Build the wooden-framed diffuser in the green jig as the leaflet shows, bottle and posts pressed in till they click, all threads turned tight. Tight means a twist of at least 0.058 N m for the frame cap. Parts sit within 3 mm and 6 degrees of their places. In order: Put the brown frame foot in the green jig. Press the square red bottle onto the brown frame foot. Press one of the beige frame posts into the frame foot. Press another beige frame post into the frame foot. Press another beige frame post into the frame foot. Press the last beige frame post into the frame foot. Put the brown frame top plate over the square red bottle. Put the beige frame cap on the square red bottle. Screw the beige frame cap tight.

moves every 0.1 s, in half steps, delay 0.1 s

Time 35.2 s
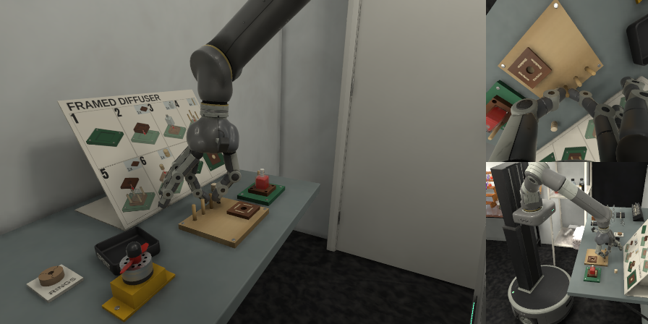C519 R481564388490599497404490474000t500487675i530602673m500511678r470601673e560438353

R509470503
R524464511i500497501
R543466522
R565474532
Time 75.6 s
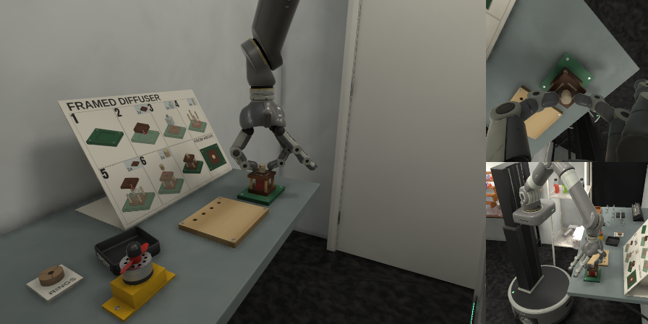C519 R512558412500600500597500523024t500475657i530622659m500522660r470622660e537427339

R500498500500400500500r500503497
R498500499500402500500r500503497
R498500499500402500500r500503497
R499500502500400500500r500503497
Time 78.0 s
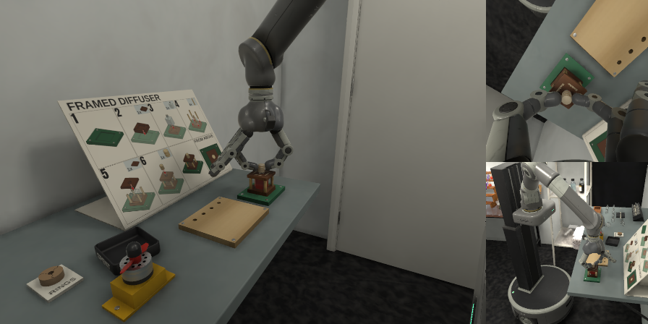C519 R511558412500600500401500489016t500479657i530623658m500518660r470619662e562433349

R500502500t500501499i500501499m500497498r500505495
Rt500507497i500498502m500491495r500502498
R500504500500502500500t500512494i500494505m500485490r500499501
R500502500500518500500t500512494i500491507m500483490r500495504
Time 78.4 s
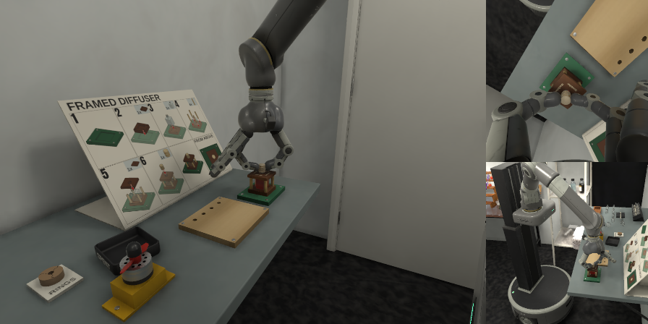C519 R511558412500600500401500489013t500479657i530622660m500515659r470618663e562432348

R500502500500538500500t500512494i500491507m500482490r500494504
R500502500500556500500t500512495i500494504r500494504
R500502500500572500500i500498502r500494504
R500502500500588500500r500492505
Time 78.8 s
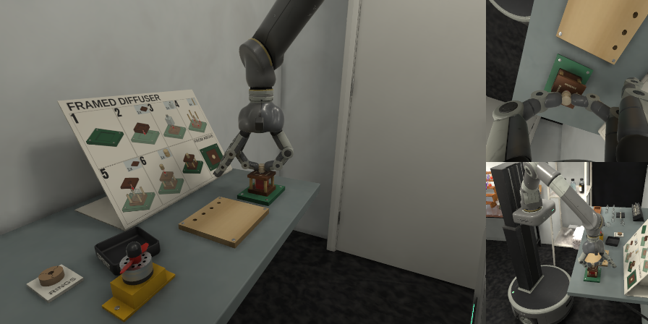C519 R511559412500600500403500523011t500481656i530608670m500515658r470611668e560432348

R500502500500598500500
R500502500500600500500i500499501r500495503e477494494
R500502500500600500500i500496502r500496502
R500502500500600500500
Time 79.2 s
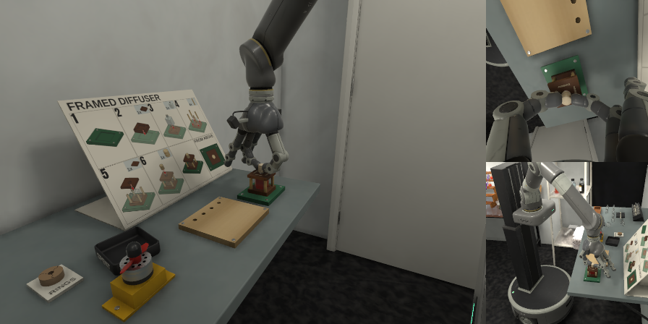C519 R511559412500600500445500583011t500481656i530608670m500515659r470603673e554430346

R500502500500600500500
R502502501499600502500i500496502r500497501
R502502501499602502500i500495503r500497501
R501502498498602499500r500497501
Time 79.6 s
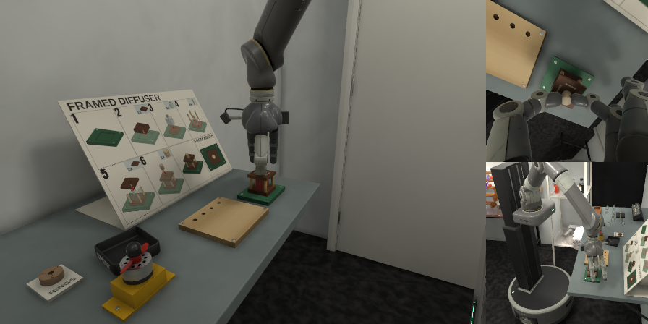C519 R512559412499600500520500598011t500481656i530603673m500515659r470599675e548428343

R501502498498600499500i500497501r500496502
R501502498500600500500e474500491
R501502498500600500500
R501502498500600500500i500497501r500499500
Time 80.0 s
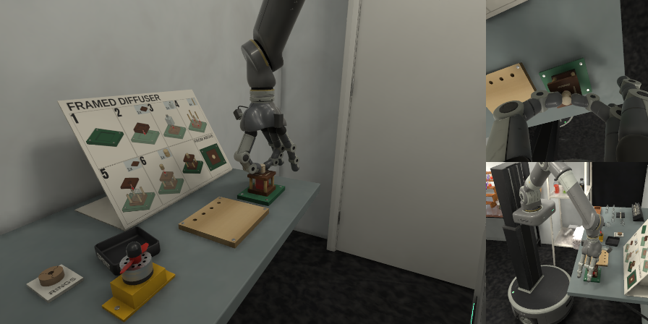C519 R512559412500600500584500554011t500481656i530598675m500515659r470595676e541428341

R498502499500600500500
R501502498500600500500
R501502498500598500500
R498502499500588500500e474504491
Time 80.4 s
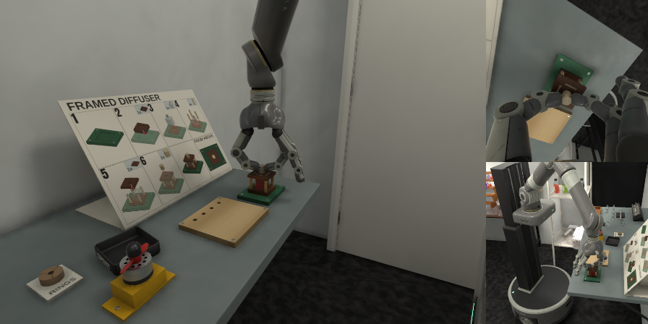C519 R512559412500600500598500479011t500481657i530596676m500515659r470594676e533428338

R498502499500574500500
R501502498500556500500
R500502500500538500500
R500502500500520500500
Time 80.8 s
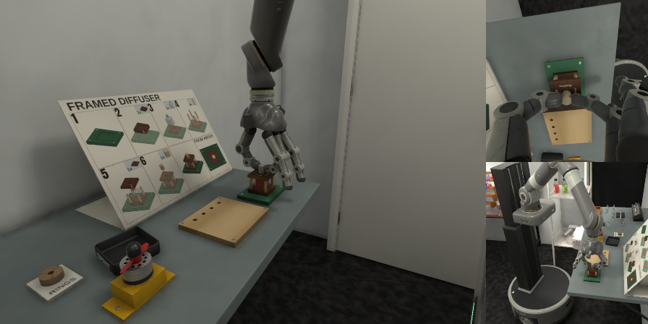C519 R512559412500600500574500433011t500481657i530596676m500515659r470594676e527429335

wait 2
Rt500508496m500486493
Rt500503499m500495498
Rt500499500m500501500
Rt500498500m500502500
Rt500497500m500503500
Rt500496500m500503500
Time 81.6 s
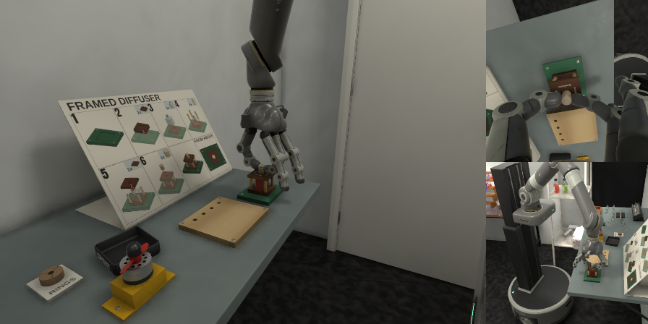C519 R512559412500600500570500429015t500479657i530596676m500517659r470594676e526429335

hold
R500498500t500498500i500504498m500502500r500504498
Ri500515492m500502501r500515492
Rt500500501i500517490m500502501r500520489
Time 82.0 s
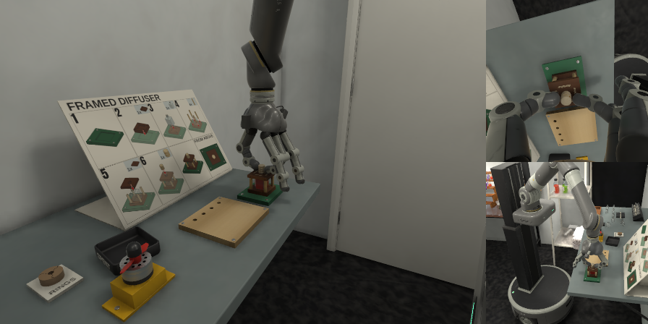C519 R512559412500600500571500429021t500476657i530596675m500520659r470595676e526429335

Ri500516490r500519488
R502498501500498500500t500500501i500514490r500514490
R502498501500492500500i500511492m500501500r500510492
R500498500500478500500i500507494r500507494
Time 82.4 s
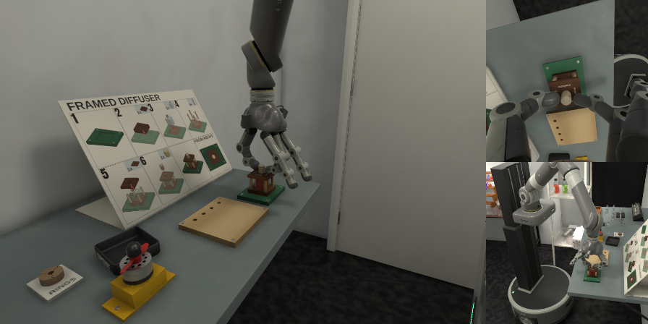C519 R512559412500600500571500430023t500475657i530617663m500522660r470617663e527429335

R500498500500462500500i500504497
R502498501500444500500
R502498501500428500500i500504496
R502498501500414500500
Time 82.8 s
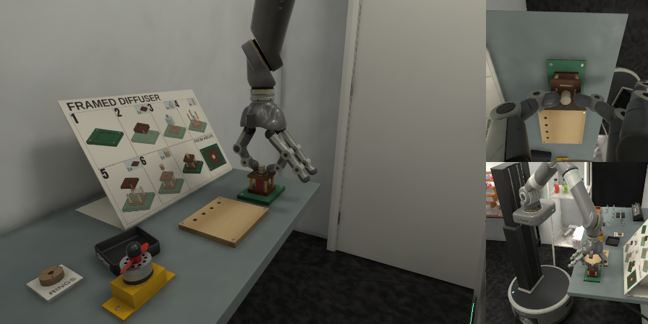C519 R512558412500600500588500453024t500475658i530622660m500522660r470624657e529428336

R500500500500404500500e540496514
R500500500500400500500i500504496
R501498503500400500500
R499500502499400502500
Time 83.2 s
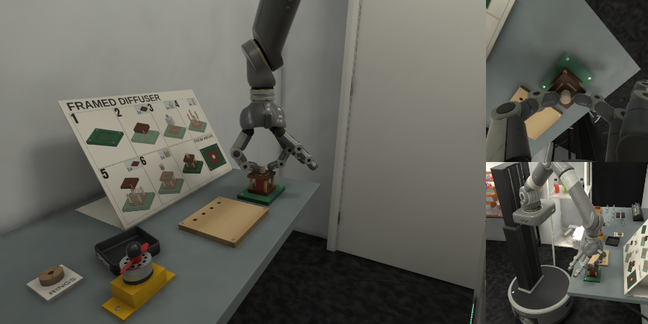C519 R512558412500600500597500524024t500475658i530622660m500522660r470624657e537427339

R498500499499400502500
R500500500500400500500
R500500500500400500500
R500500500500400500500
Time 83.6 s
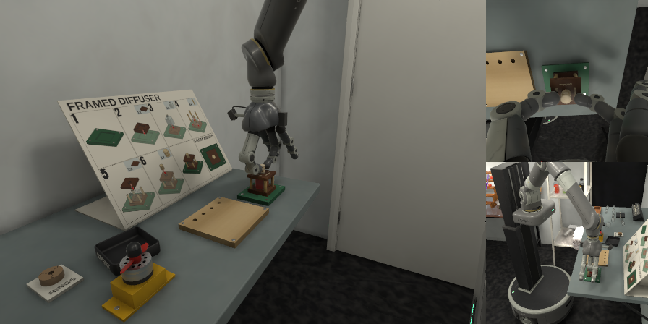C519 R512558412500600500552500586024t500475658i530622660m500522660r470624657e544428341

R499500502500400500500e535506515
R498500499500400500500
R500500500500400500500
R500500500500400500500
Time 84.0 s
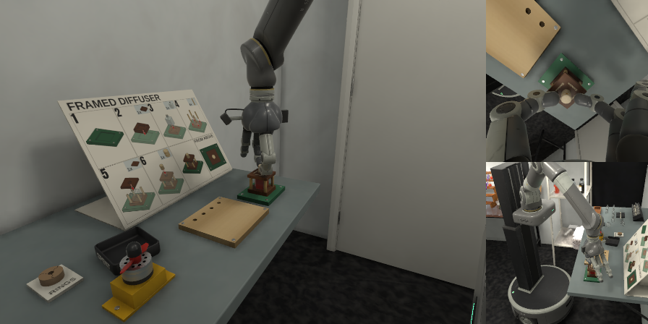C519 R512558412500600500476500597024t500475658i530622660m500522660r470624657e551429344

R498500499500400500500
R499500497500400500500
R501500498500402500500e531512513
R500500500500414500500
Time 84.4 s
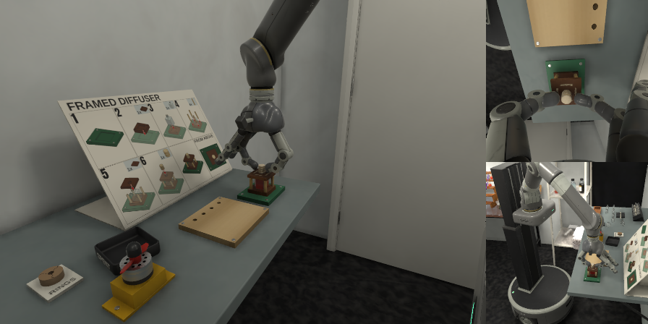C519 R511558412500600500414499551024t500475658i530622660m500522660r470624657e557430346

R500500500500428500500
R498500499500444500500
R501500498501460498500
R500500500500480500500
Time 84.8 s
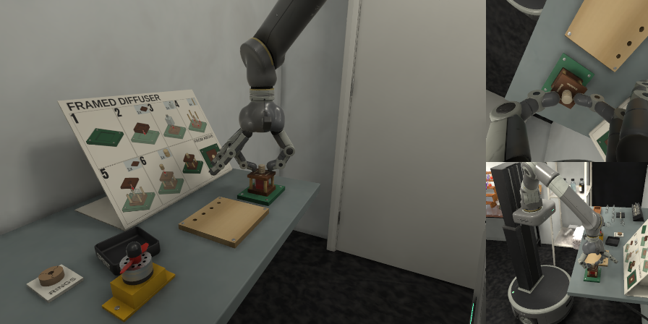C519 R511558412499600500400499495024t500475658i530622660m500522660r470624657e562432348

R500500500500494500500
hold
hold
R498500499t500504500i500503497m500496500
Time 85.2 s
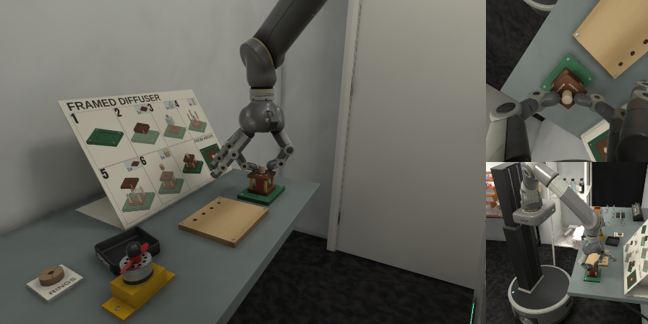C519 R512558412500600500401500486024t500475658i530622660m500522660r470624657e562432348

R497502501t500505500m500495500
Rm500495500
R498500499t500504500m500495500
Rt500499500m500499500
R500502500t500503498i500502499m500492496r500497503
